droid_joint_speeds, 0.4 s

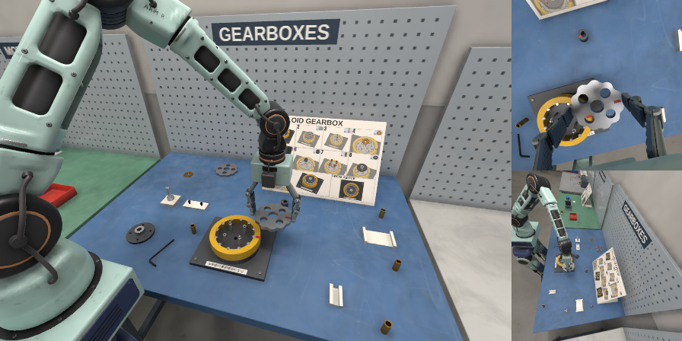R joints 10 38 -35 109 31 42 -64, 403 -291 118, 1 -1 -100, 2 -100 1, 105. Torso joints 441. Base. Camera -81 -398 584, 80 25 -54, 28 -96 -3

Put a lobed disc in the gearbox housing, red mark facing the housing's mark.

[-0.39, -0.32, -0.06, 0.61, 0.00, -0.31, 0.12, 0.31, 0.002, 0.000, 0.000, 0.000]
